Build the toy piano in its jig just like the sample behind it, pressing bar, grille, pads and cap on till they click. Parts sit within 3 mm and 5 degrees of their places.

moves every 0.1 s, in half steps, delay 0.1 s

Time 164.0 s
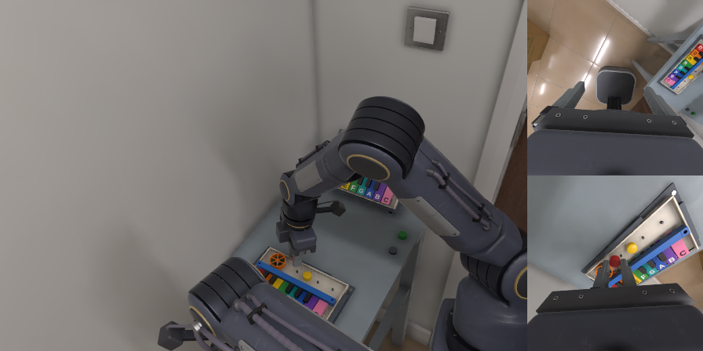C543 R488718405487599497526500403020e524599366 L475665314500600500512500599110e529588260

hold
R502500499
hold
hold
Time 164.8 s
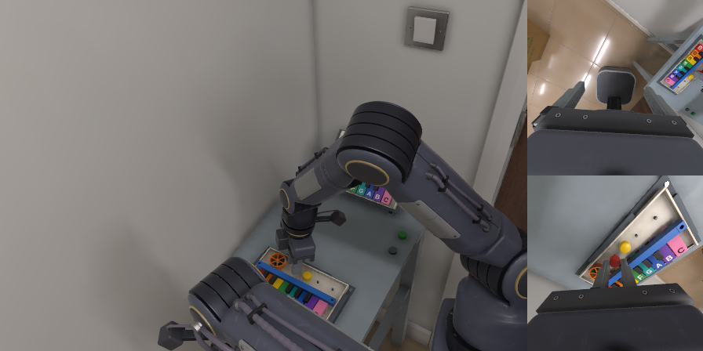C543 R488720403486599497524500403020e523600366 L475665314500600500512500599110e529588260

R502514499
R502514499
R502514499
R502514499
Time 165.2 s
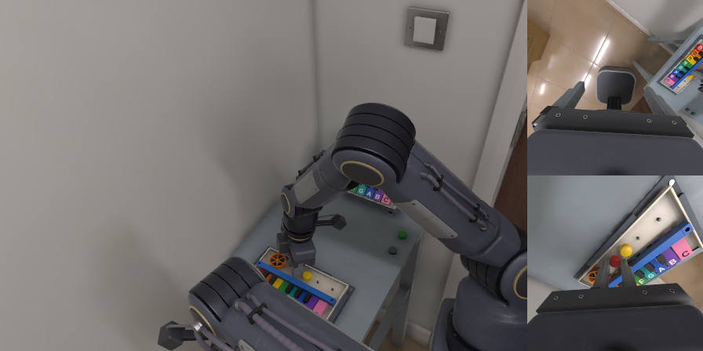C543 R488723403486599497524500403020e522601367 L475665314500600500512500599110e529588260

hold
hold
R502504499
R502500499
hold
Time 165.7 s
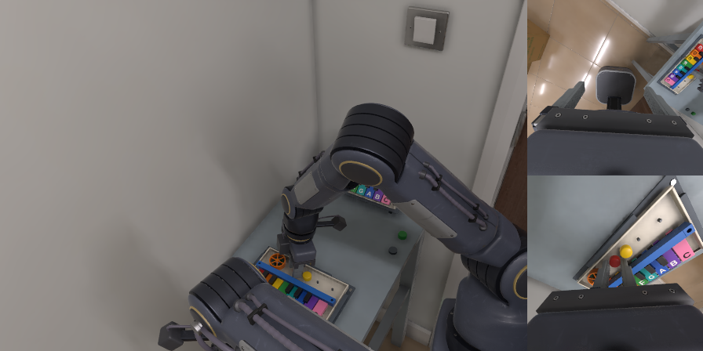C543 R488724403486599497524500403020e522602367 L475665314500600500512500599110e529588260

hold
R502498499
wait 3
R502498499500500500510
R502498499500500500504
hold
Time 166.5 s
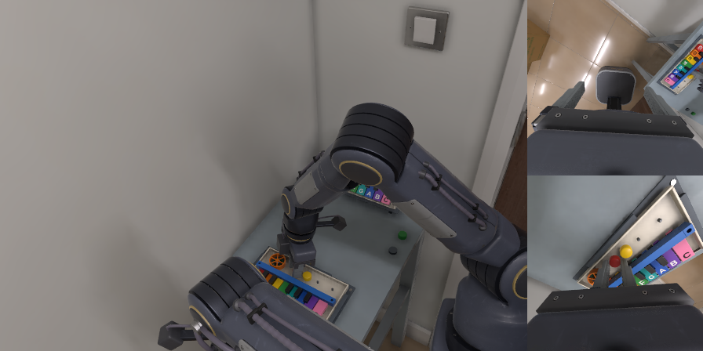C543 R488724403486599497524500403020e522602367 L475665314500600500512500599110e529588260

hold
hold
hold
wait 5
R502490499
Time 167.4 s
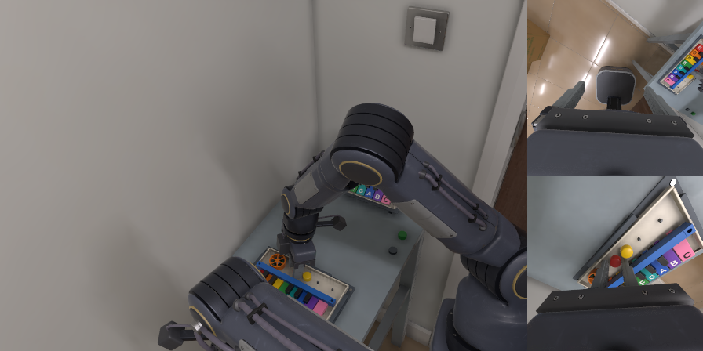C543 R488724403486599497524500403024e522602367 L475665314500600500512500599110e529588260

R502478499
R504468500
R510462502
R530468508502498499500
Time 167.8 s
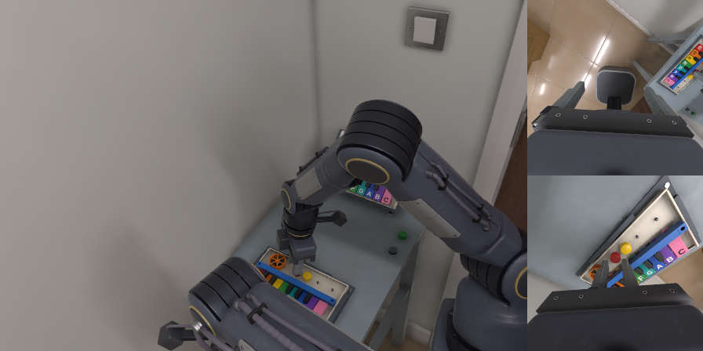C543 R489718404486599497524500403024e525599365 L475665314500600500512500599110e529588260

R555480518502494499500
R587490529500492500500
R609496539500490500500
R625498542500490500500
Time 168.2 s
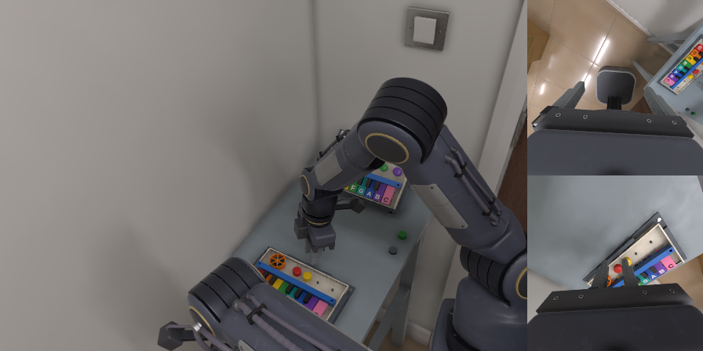C543 R502715408486599497528501404024e531594369 L475665314500600500512500599110e529588260

R624500541500490500500
R626498542499490498500
R627498543499488498500
R627498543500488500500
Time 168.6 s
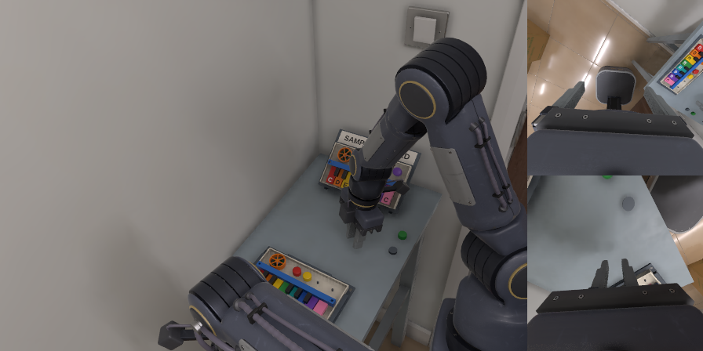C543 R530715418487599495536500407024e550588385 L475665314500600500512500599110e529588260

R622500541502488499500
R605502534501490497500
R582506527501492497500
R552508517
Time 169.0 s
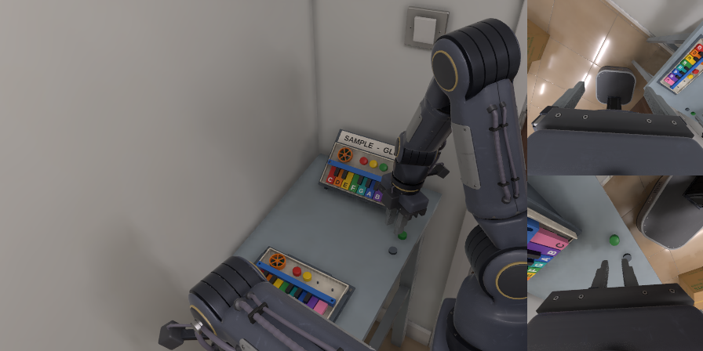C543 R552716426487599494543500410024e561588393 L475664314500600500512500599110e529588260

R526508508
R510506502
R503502501500500500500
hold
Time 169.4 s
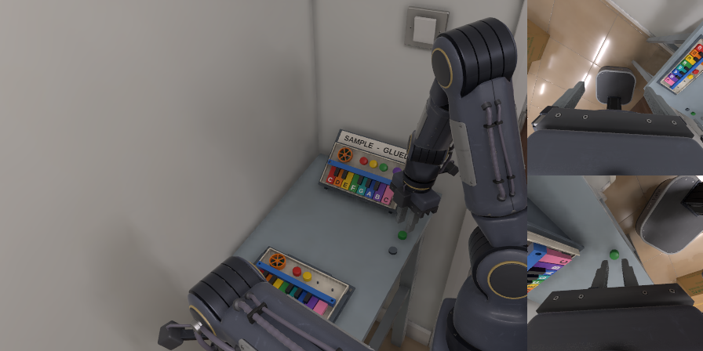C543 R555717427488599495543500410024e561589395 L475665314500600500512500599110e529588260

hold
R501504497500500500506
R499510498
R498518496
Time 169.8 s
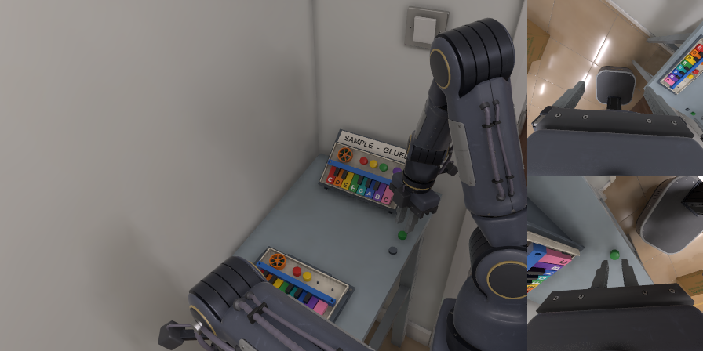C543 R555719427488599494543500410024e560590396 L475665314500600500512500599110e529588260

R496522497
R498526496
R498526496
R500520496
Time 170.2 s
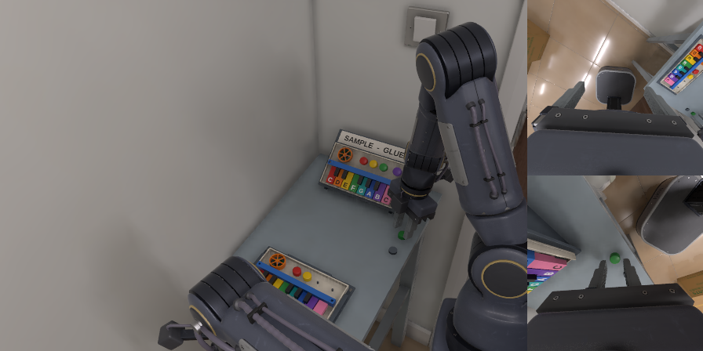C543 R554723427488599494543500410030e557592400 L475665314500600500512500599110e529588260

R501514497500500500500
hold
hold
hold
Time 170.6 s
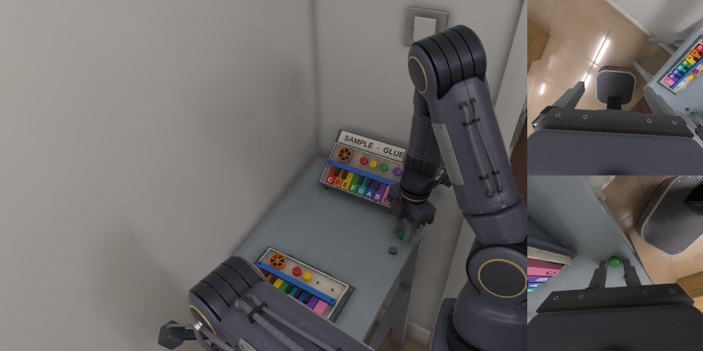C543 R554726426488599494543500410030e555595403 L475665314500600500512500599110e529588260

R502498499500500500480
hold
hold
hold
hold
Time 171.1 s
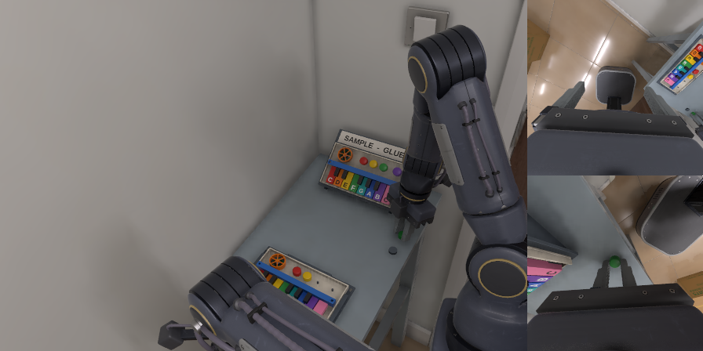C543 R554726426488599494543500410020e555595403 L475665314500600500512500599110e529588260

hold
R499492498
R499482498
R498470496501498502500
R497458495501496502500
R482460486500486500500
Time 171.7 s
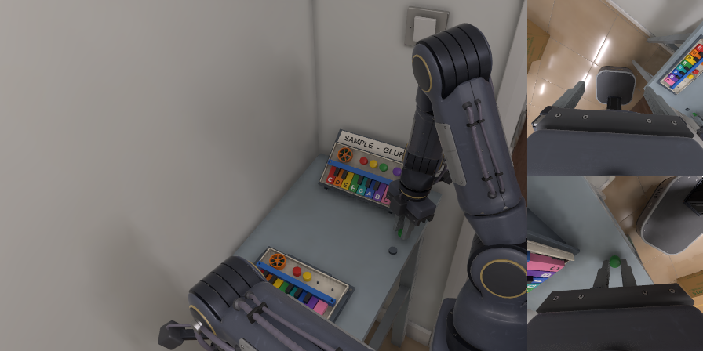C543 R554723426487599494544500410020e556592400 L475665314500600500512500599110e529588260

R458472472501470497500
R426484456503450496500
R400492439504434498500
R386498428502422499500
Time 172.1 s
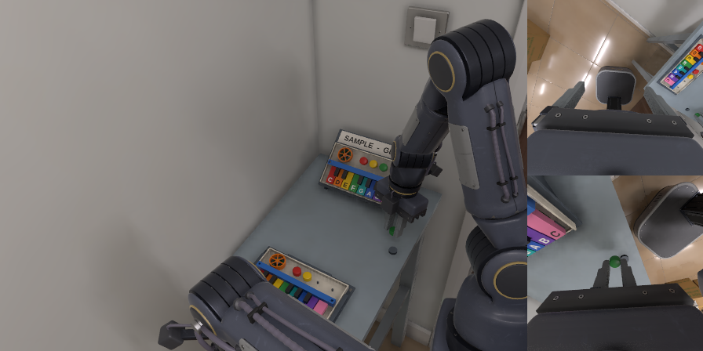C543 R545717421490599493561500421020e558588392 L475665314500600500512500599110e529588260

R381498424500416500500
R381498426498416501500
R383498427498420501500
R396502435496428502500
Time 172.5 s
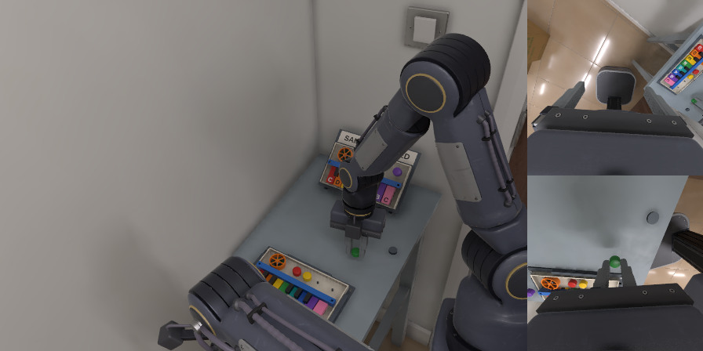C543 R520716407497599489595500468020e547589384 L475665314500600500512500599110e529588260

R414504446496440502500
R442506463496460502500
R471508481496480502500
R492506493498492501500
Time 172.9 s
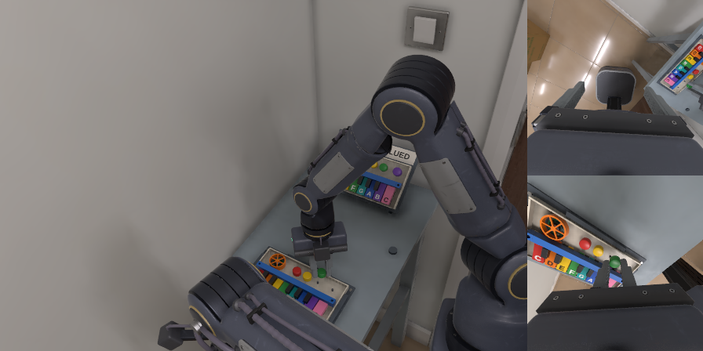C543 R501718395502599487599500512020e536594379 L475665314500600500512500599110e529588260

R499502498
hold
hold
hold
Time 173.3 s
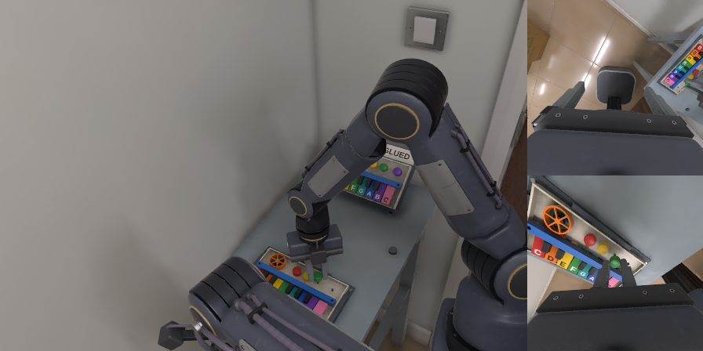C543 R501718394502599486599500514020e535594380 L475665314500600500512500599110e529588260

hold
R503500501
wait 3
R500504500
R500508500
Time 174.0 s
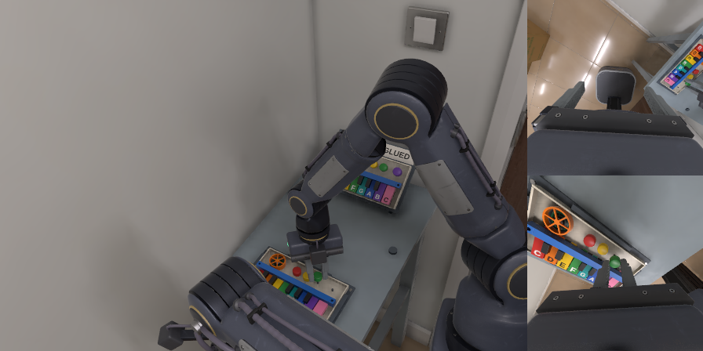C543 R501719395502599486599500514020e535594380 L475665314500600500512500599110e529588260

R502512499e486510498
R501514497e484510499
R501516497e485510501
R502514499e487510504
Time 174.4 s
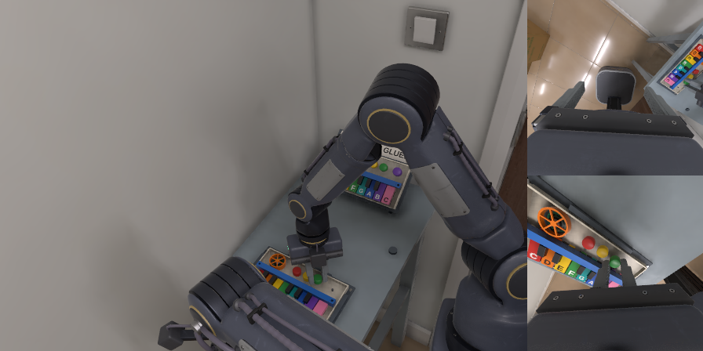C543 R501722395502599486599500514020e532596380 L475664314500600500512500599110e529588260

R503514501e489510505
R502512499e489510505
R502508499500500500500e490508503
hold
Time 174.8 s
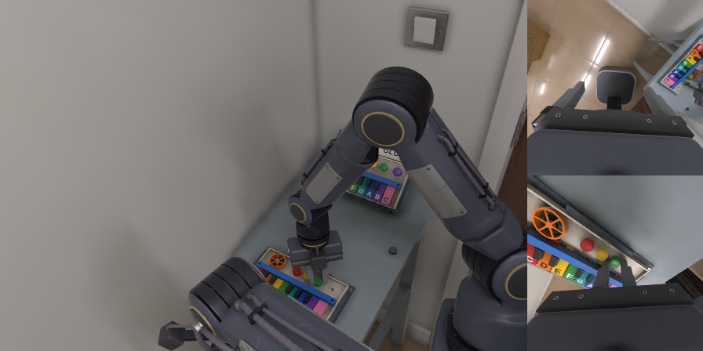C543 R501724395502599486599500514020e531597381 L476664314500600500512500599110e529588260

R502504499
R502500499
hold
hold
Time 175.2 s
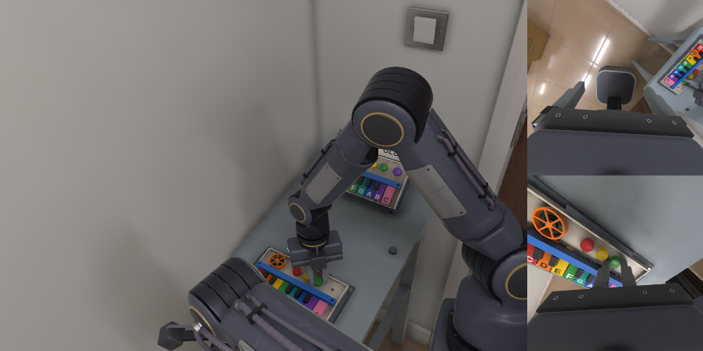C543 R501724395502599486599500514020e531597380 L475665314500600500512500599110e529588260

R502498499
hold
hold
hold
R502498499500500500510
R502498499500500500504
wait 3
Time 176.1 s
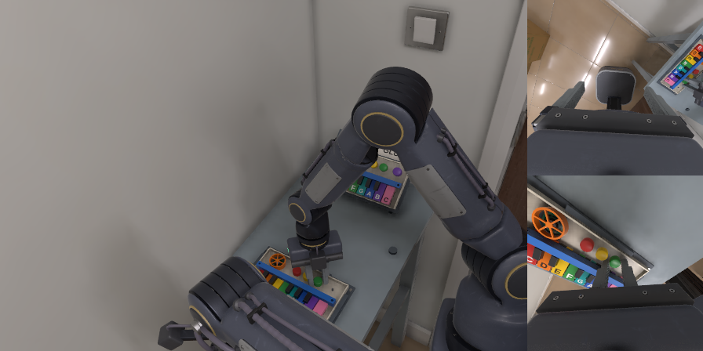C543 R501724395502599486599500514029e531597380 L475665314500600500512500599110e529588260

R502490499
R502480499
R499468498
R494460501501498502500
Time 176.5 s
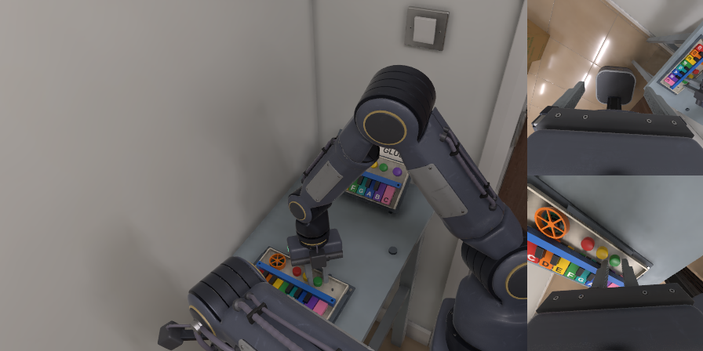C543 R501722395502599486599500514024e532596380 L475665314500600500512500599110e529588260

R475466508504492505500
R454478515508484507500
R428492521513474509500
R407496527519468511500
